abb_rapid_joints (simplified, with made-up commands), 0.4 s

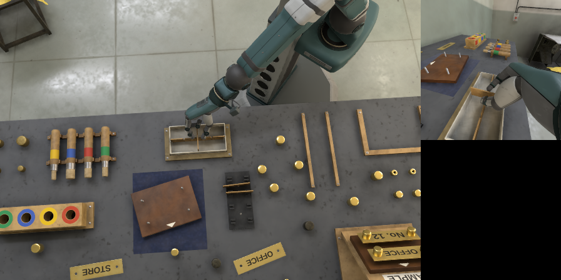R joints 109 23 109 -2 50, -111 -608 47, 31 -50 -81, -83 -55 2, 9, tips 15 29 124, 15 62 125, 7 43 69. Torso joints 477. Base. Camera 112 -864 1207, -15 22 -96, 81 58 1
MoveAbsJ [109.0,22.6,108.5,-1.7,49.7], v10, fine, tool0;
g_MoveTo 8.8;
Set_thumb [15.4,28.5,124.1];
Set_index [15.5,62.2,125.4];
Set_middle [6.7,42.5,69.3];
Set_torso [477.1];
Set_base [0.0,0.0,0.0];

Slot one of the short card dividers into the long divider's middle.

MoveAbsJ [109.0,21.7,108.0,-0.3,48.5], v30, fine, tool0;
g_MoveTo 7.0;
Set_thumb [15.5,31.4,123.6];
Set_index [15.9,59.2,124.9];
Set_middle [6.2,43.0,72.6];
